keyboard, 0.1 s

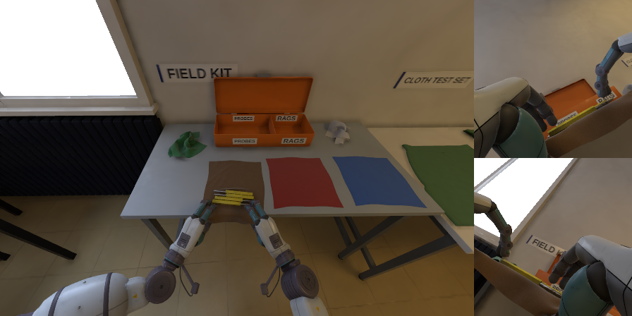R 57 629 310, -37 50 78, -22 -87 45, 56, tips 22 20 153, 30 96 155, 6 97 154. L -104 630 313, 37 50 79, -20 87 -46, 54, tips 21 -21 153, 30 -95 154, 6 -96 154. Base. Head 0 45. Camera 1447, 0 71 71, 100 0 0

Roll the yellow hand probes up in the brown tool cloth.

R> r1 s1 x7 thumb 0 4 0 index 0 -2 0 L> r1 s1 middle 0 2 0
